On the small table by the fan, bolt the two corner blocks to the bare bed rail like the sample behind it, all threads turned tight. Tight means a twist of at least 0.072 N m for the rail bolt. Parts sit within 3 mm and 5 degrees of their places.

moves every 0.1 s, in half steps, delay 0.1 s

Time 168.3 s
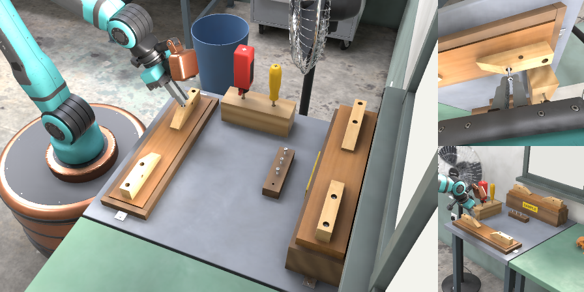C547 R473681460548585481540498592008

hold
hold
hold
hold
R498498500500500500512
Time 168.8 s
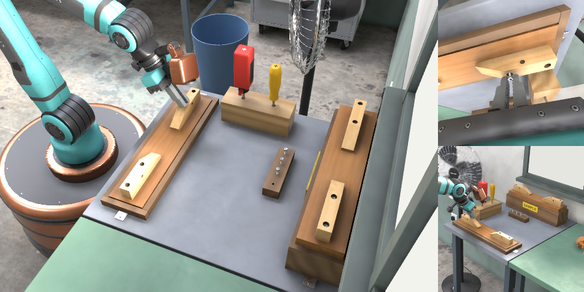C547 R473683460548585481540498592008

hold
hold
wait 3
R508478492
R522460481
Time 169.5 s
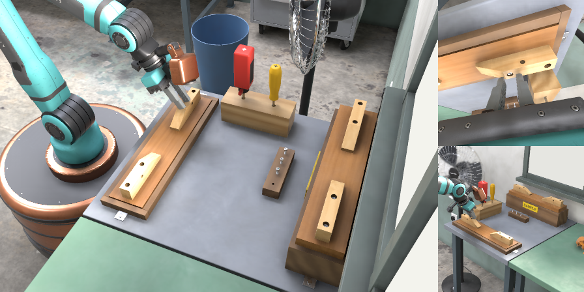C547 R473683460548585481540498592020

R551456455498504500500
R579468435
R603484423498506500500
R619494419500506500500
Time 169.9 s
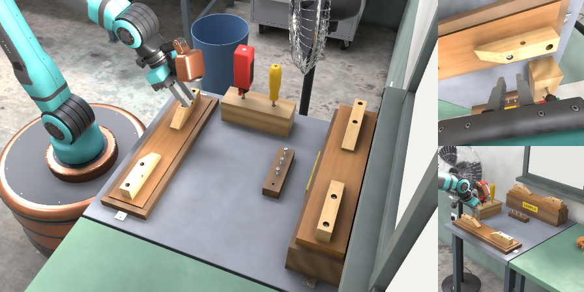C547 R479678455548585480541499591020

R625500426
R629502429500504500500
R630504433498504500500
R631506435
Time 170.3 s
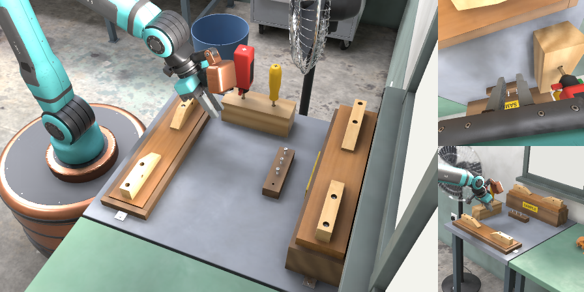C547 R498677443547586479543499590020

R631506435
R629506436
R626516434498502498500
R619528438
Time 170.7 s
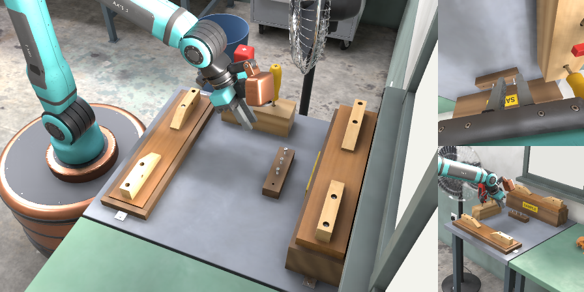C547 R518679432546586478544499590020

R596540451
R568546466
R540540478
R524534486
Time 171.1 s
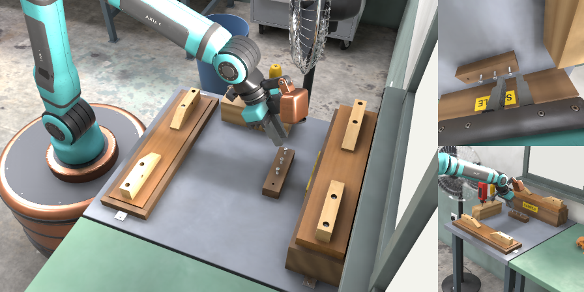C547 R536685423546586477545500589020

R513520493500500500500
hold
hold
hold
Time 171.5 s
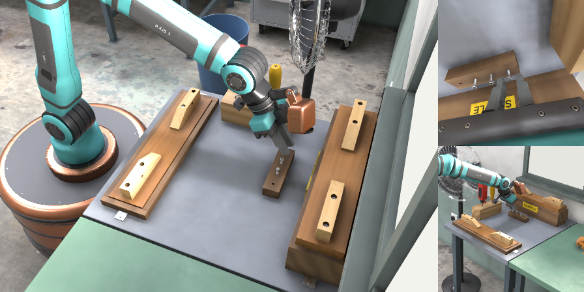C547 R538689422546586477545500589020

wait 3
R498496498
hold
hold
R498498498500500500480
R498498498
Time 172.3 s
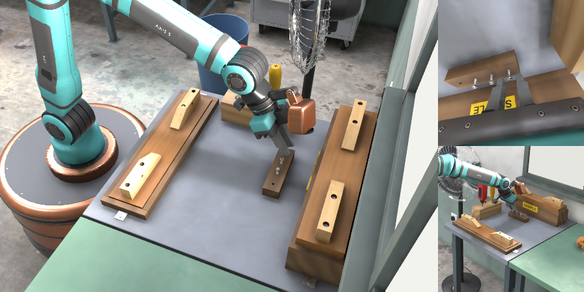C547 R538689422546586477545500589020

hold
R498494498
R498482498
R498464498
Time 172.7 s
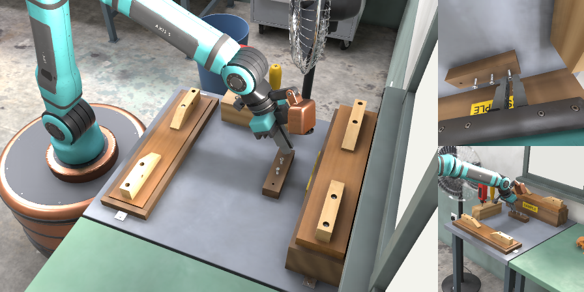C547 R538689422546586477545500589008

R498446500
R495436503
R473428515
R447422529
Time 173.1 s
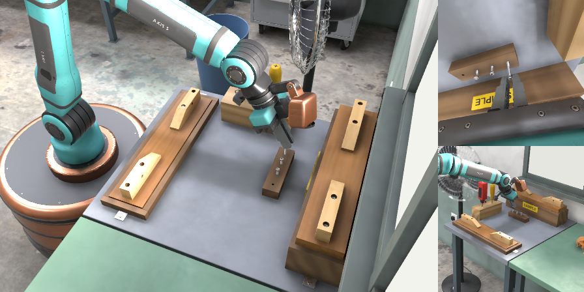C547 R538683421546586477545500589008

R412432545500498498500
R388446558
R374464566500496500500
R368472569500496500500
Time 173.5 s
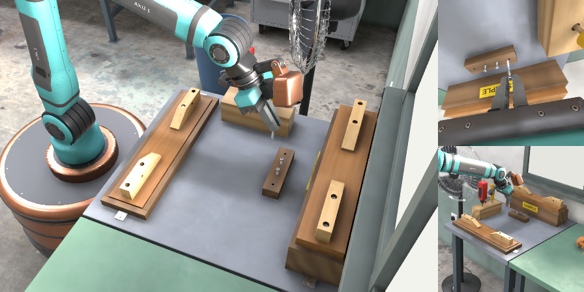C547 R528672427547585477545500590008

R367474572500494502500
R368476576500494500500
R374482584500492502500
R380492595500490500500
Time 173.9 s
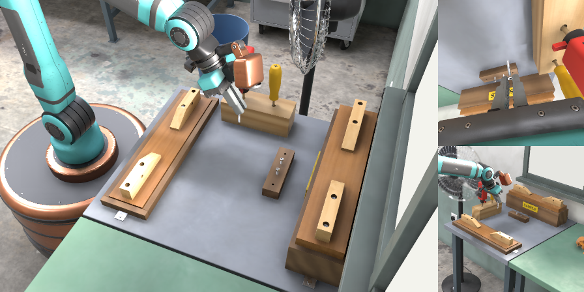C547 R507668438547585478542500591008

R391502607500490502500
R401512615500488502500
R411520621502488502500
R419524621502486502500
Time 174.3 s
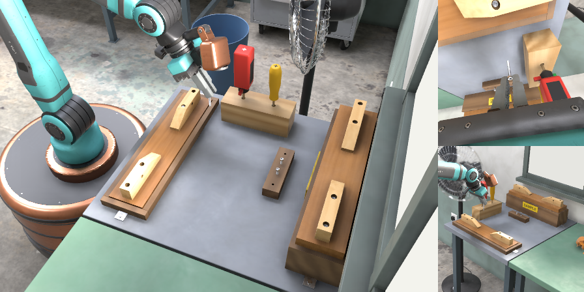C547 R490668453548585480537501593008

R432522606502488500500
R447518584
R467512553500494500500
hold
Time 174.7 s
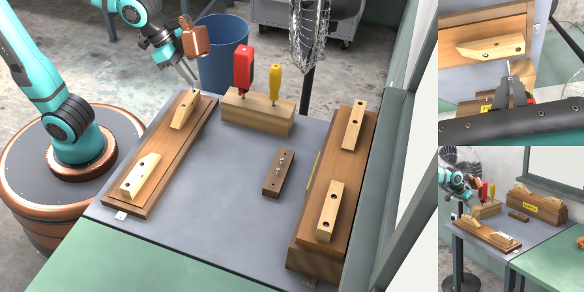C547 R479671470549585483532500595008

hold
hold
hold
R505500505
R510502510
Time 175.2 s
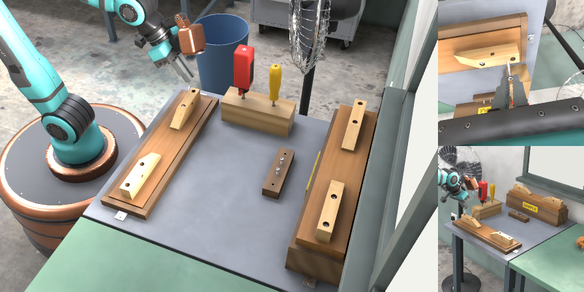C547 R477672474549586484530500595008

R515506511
R513510511
R508516506
R503520505
